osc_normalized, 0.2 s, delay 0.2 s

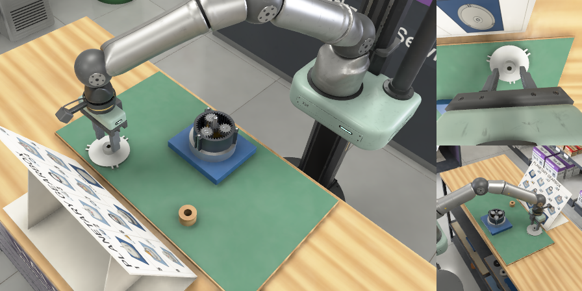R 664 -257 56, 0 0 -100, 3 -100 0, 46. Camera 1027 360 866, -51 -40 -76, -68 73 8

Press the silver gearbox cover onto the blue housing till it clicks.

[0.000, 0.001, -0.040, 0.000, 0.000, 0.000, 0.17]
